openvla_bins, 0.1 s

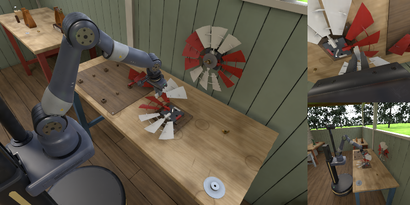R 27 -55 1006, 16 57 81, -71 -50 49, 13. Base. Camera 779, 4 -73 -68

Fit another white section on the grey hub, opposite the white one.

149 133 126 128 128 128 0 128 128 128
